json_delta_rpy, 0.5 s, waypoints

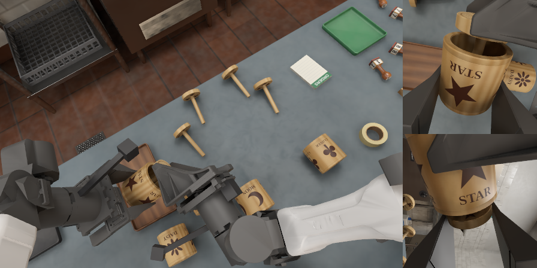R 301 127 175, 98 16 7, -13 40 91, 48. L 294 184 146, 4 -39 -92, -100 -8 -1, 64. Camera 131 58 643, 40 -3 -92, -39 -91 -13

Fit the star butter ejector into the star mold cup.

{"right": {"position": {"x": 0.2, "y": 12.4, "z": -6.5}, "rotation": {"roll": 0.7, "pitch": 0.2, "yaw": 0.4}, "grip": 0.51}, "left": {"position": {"x": 0.3, "y": 0.4, "z": -0.2}, "rotation": {"roll": 0.1, "pitch": -0.1, "yaw": 0.0}, "grip": 0.72}}
